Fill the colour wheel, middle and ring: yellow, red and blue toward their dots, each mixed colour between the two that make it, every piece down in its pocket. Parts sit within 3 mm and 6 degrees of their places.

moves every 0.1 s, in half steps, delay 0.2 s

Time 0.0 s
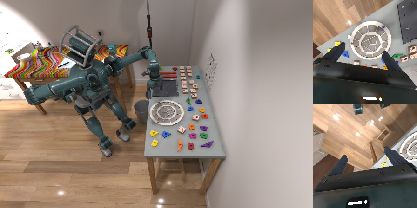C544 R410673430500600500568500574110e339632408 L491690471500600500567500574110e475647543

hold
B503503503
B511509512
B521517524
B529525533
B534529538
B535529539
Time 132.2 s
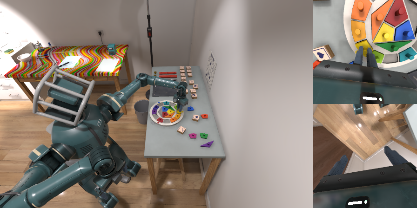C544 R450673313500600500553500585110e384632279 L533735472493599490436503577013e466678499

L498508498509500493500
L498506500506500497500
L500504500
L500504500500500500500
hold
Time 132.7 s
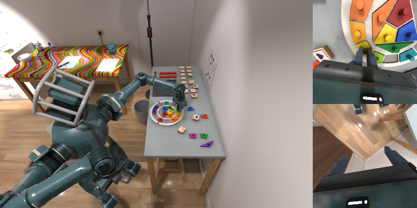C544 R450673313500600500553500585110e384632279 L533737471500600500436500577013e464678499

L500500500
hold
hold
hold
L500500500500500500516
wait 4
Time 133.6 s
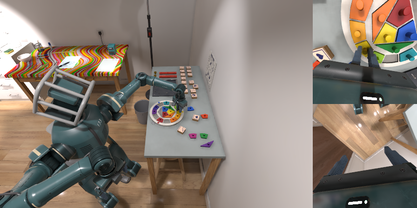C544 R450673313500600500553500585110e384632279 L533737471500600500436500577024e464678500

L500482500
L500462500
L505458491
L515470478
L532484453
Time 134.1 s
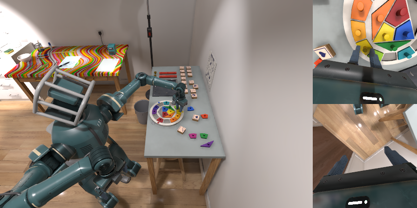C544 R450673313500600500553500585110e384632279 L533731471500600500436500577029e465678499

L545494431
L551498420500498500500
L553500420
L555500417
L555500417500498500500
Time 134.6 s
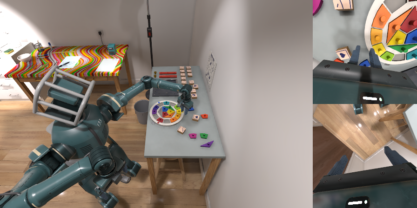C544 R450674313500600500553500585110e384632279 L544728455500600500435500576029e480681487

L553500420
L553500420
L553500420
L553500420502498498500
L550502424
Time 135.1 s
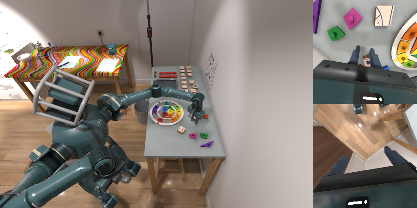C544 R450673313500600500553500585110e384632279 L559728432499600499435500576029e495683463

L545508433
L532516453
L517522477
L507518495
hold
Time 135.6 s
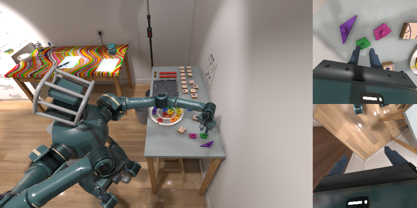C544 R450674313500600500553500585110e384632279 L570731415500600500434500575029e500681439

hold
L502514502
L503528504500500500494
L502532502
L500526500
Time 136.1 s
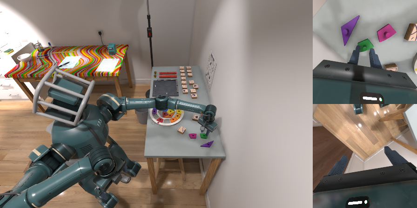C544 R450673313500600500553500585110e384632279 L571733415500600500434500575029e500682439

L500514500
hold
hold
L500500500500500500478
hold
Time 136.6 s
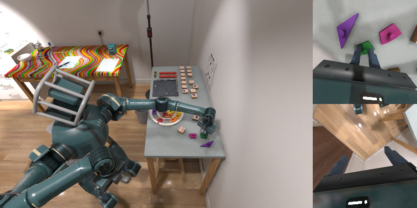C544 R450673313500600500553500585110e384632279 L571739415500600500434500575023e500685439

hold
hold
hold
hold
L500480500
L498460502
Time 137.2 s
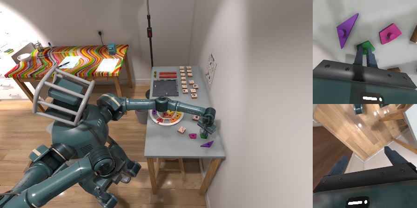C544 R450673313500600500553500585110e384632279 L571739415500600500434500575012e500685439

L490448516498502500500
L479446533498504500500
L464460558498508498500
L452480576496510499500
L447494584496510499500
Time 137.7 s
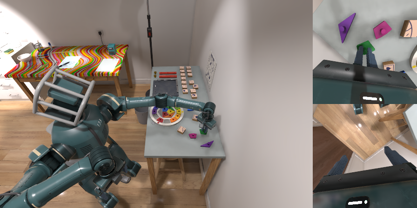C544 R450674313500600500553500585110e384632279 L568727420501600499436501577012e498681453

L444500587496510501500
L443502585496512501500
L446502587496512499500
L446502587498510498500
L446502587498510498500
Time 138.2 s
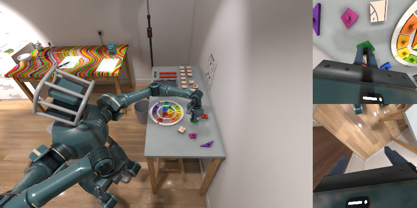C544 R450673313500600500553500585110e384632279 L553726444502600496444505583012e484682482

L446500587496512499500
L445500585496512499500
L445500585498510498500
L446500587498510498500e426482547
L446502587498512498500e427490539
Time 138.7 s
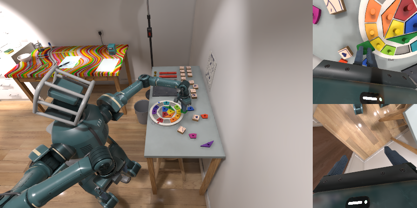C544 R450674313500600500553500585110e384632279 L537726468504600492454509588012e463677500

L447504584498512498500e426490533
L456514571498508498500e441490523
L464526556498506498500e456488514
L480530533e475494508
L495526511500502500500
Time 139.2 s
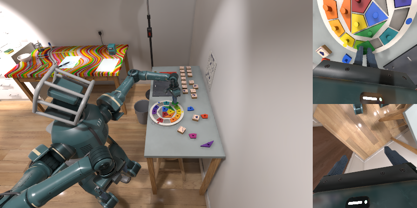C544 R450674313500600500553500585110e384632279 L523728490505599489462512592012e446674508

L500518500
hold
L500500500
hold
hold
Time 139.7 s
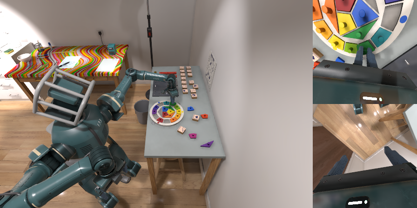C544 R450674313500600500553500585110e384632279 L522733492505599489464512592012e445673508

L500502500
L498506500
L498510500
L500510502
L499506504
L499502504
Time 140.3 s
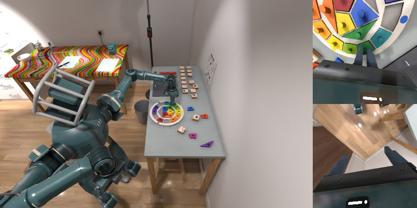C544 R450673313500600500553500585110e384632279 L522735492505599489464512592012e445673508

L498504502507500503500
L500508498515500506500
L502510498515500508500
L502508498511500507500
L502506498507500503500
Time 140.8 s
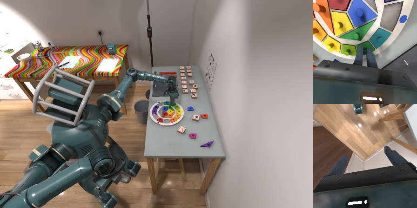C544 R450673313500600500553500585110e384632279 L521736493501600497464503593012e448673507

hold
hold
L500500500
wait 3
L500500500500500500516
hold
hold
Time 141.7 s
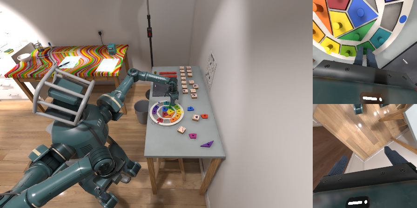C544 R450673313500600500553500585110e384632279 L521737493500600500464500593012e449673507

hold
L500492500
L500472500
L503458493
L507464481
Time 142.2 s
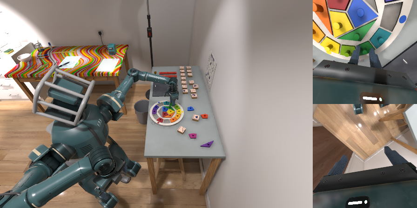C544 R450673313500600500553500585110e384632279 L521735493500600500464500593028e448673507

L516478459
L527490432500502500500
L534496412
L537500404500502500500
L537502406500504500500
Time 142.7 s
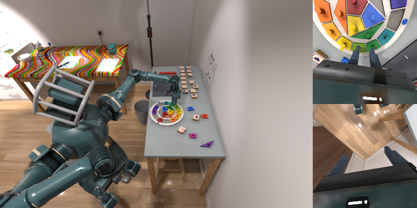C544 R450673313500600500553500585110e384632279 L526728481500600500464500593028e457675503

L537500406
L537500406500502500500
L537500406
L537500406500502500500
L537498404498504500500e562512437
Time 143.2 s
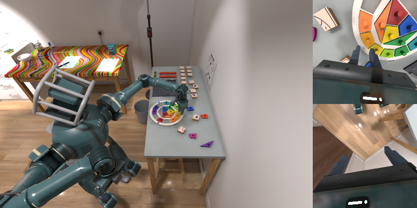C544 R450673313500600500553500585110e384632279 L536728454500600501467499594028e475680491

L537498406e557504433
L537500406500502498500
L535502408
L532506417500502500500
L527510434
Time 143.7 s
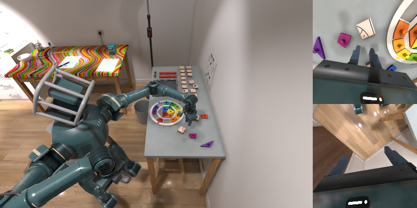C544 R450673313500600500553500585110e384632279 L546728430500600500468500595028e488683476

L516520459500502498500
L507522481
hold
hold
hold
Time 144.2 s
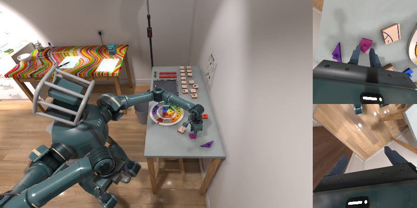C544 R450673313500600500553500585110e384632279 L552732415500600500470500595028e495685462

hold
L502516502
L504530501500500500494
L502532502
L500526500
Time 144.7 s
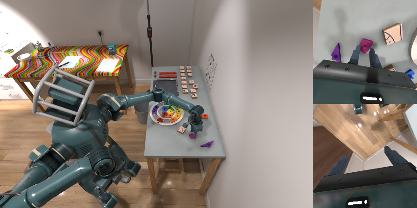C544 R450673313500600500553500585110e384632279 L552735415500600500470500595027e494685463

L500514500
hold
hold
L500500500500500500478
hold
hold
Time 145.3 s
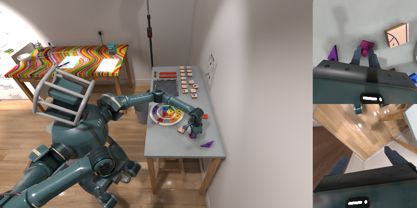C544 R450673313500600500553500585110e384632279 L552739415500600500470500595022e494687462

hold
hold
hold
L500480500
L498460502500498500500
L485446510500488500500
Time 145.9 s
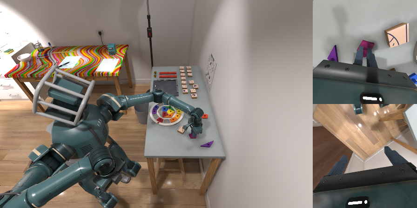C544 R450674313500600500553500585110e384632279 L552737415500600500470500595012e494686462

L471442520498474500500
L454460533498458498500
L441484541498446498500
L438498543498442500500
L438500543496442501500
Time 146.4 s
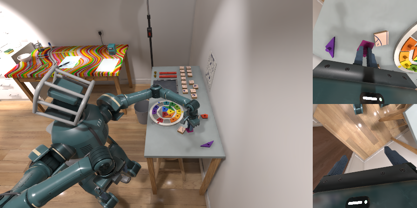C544 R450674313500600500553500585110e384632279 L543726422502600499443502582012e489683474

L438500543496442501500
L438500543496442499500
L438500543496442499500
L436500544496442501500
L438500543496442501500
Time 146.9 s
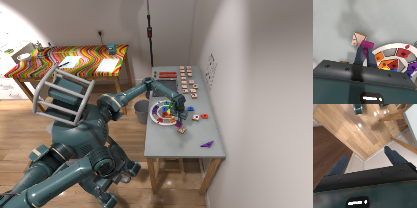C544 R450674313500600500553500585110e384632279 L525726434505600497408506539012e474680492

L438500543496442501500
L438502543494442501500
L438502543494442501500e423482539
L438500543494442501500
L439498543494442501500
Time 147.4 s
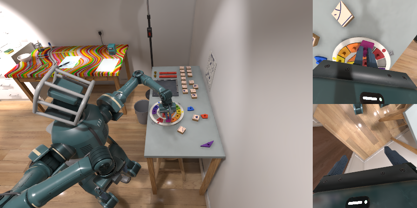C544 R450674313500600500553500585110e384632279 L508726446507600496402507484012e454674505

L438500545494442501500
L438504543494444501500e406486520
L447512538494450501500
L456524531494458501500
L474532518496478501500
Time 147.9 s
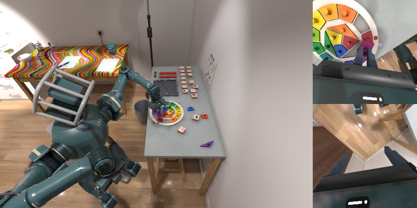C544 R450673313500600500553500585110e384632279 L491727458510599495424504435012e430669511

L493530505500494500500
L500518500
hold
hold
hold
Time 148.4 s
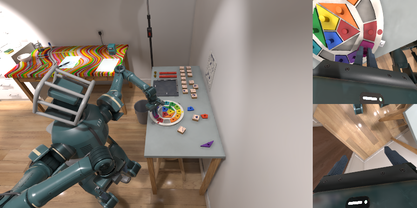C544 R450673313500600500553500585110e384632279 L487733460511599494431503427012e425668511

L500504500
L500506500
L500508500
L500508500
L498506502
L496504503500500502500
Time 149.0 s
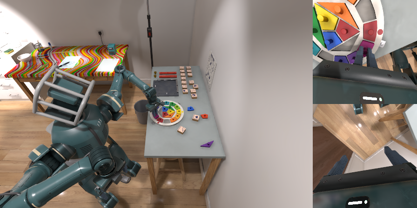C544 R450673313500600500553500585110e384632279 L487735460511599494431503428012e425668511

L496504501503500508500
L500506500508500513500
L504508499508500515500
L502510498506500511500
L502506498503500506500
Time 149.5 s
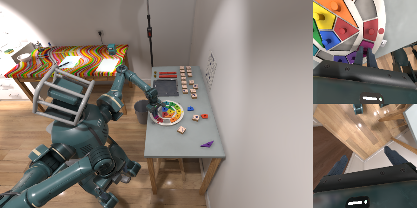C544 R450674313500600500553500585110e384632279 L487736460502600499431501428012e431668510

hold
hold
L500500500
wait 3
L500500500500500500516
hold
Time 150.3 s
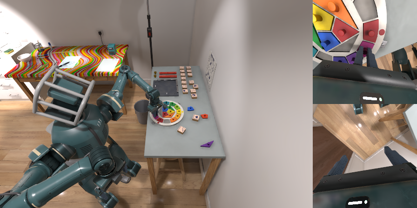C544 R450674313500600500553500585110e384632279 L487737460500600500431500428012e434668510

hold
hold
hold
L500482500
L500460500
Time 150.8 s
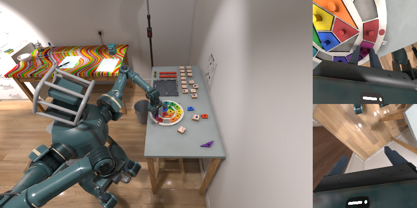C544 R450673313500600500553500585110e384632279 L487737460500600500431500428028e434668510

L509458493500498500500
L524470482500494500500
L549484465498490498500
L571494447497486496500
L582500440497482496500
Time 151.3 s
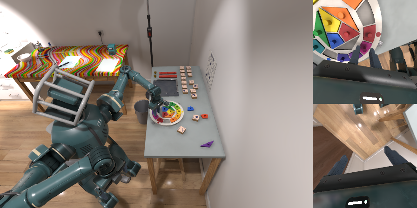C544 R450673313500600500553500585110e384632279 L493728456500600499434500425028e440669509

L584500439497482496500
L584500439497482494500
L582500438497482494500
L584500437497482494500
L582500440497482494500
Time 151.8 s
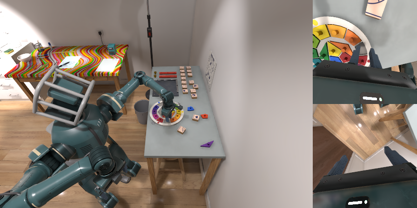C544 R450673313500600500553500585110e384632279 L516728439504600497448500415028e466677498

L582500440497482494500e570518437
L584498439497482494500e563516432
L584498439499482494500e560514427
L582502440499482494500
L584498439499484494500
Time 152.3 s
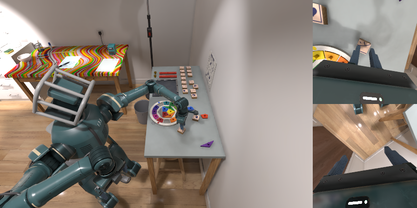C544 R450673313500600500553500585110e384632279 L539728422509600496464500407028e485684479

L584498439499484494500
L584500439499482492500
L585500441499482492500
L581500446499484494500
L572504449499486494500
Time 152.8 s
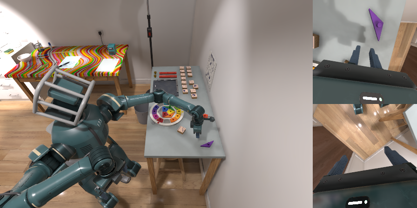C544 R450673313500600500553500585110e384632279 L563728405514599497480500402028e498685453

L551512464499490494500
L528520484499494496500
L514514496
L504506501
hold
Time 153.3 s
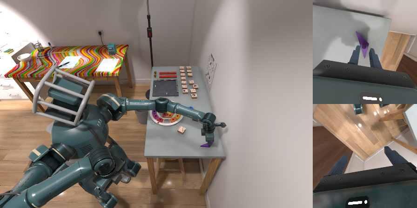C544 R450673313500600500553500585110e384632279 L574732397516599498489500401028e500683435

hold
L502516502
L503530504500500498494
L503532504
L500526502
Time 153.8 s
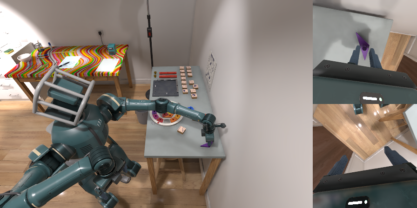C544 R450674313500600500553500585110e384632279 L574735397517598498489500401025e500685436

L500514500
L500504500
hold
L500500500500500500478
hold
hold
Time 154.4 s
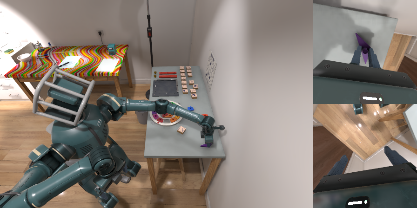C544 R450673313500600500553500585110e384632279 L574739397517598498489500401022e500687436

hold
hold
hold
L500482500
L498460502500502500500
L486446514502510500500
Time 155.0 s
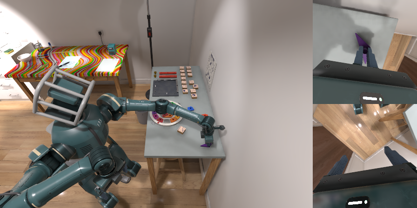C544 R450674313500600500553500585110e384632279 L574738397517598498489500401013e500686436

L470442531502522500500
L451460550500536498500
L432480564500548498500
L423494572500554498500
L422500574500556498500
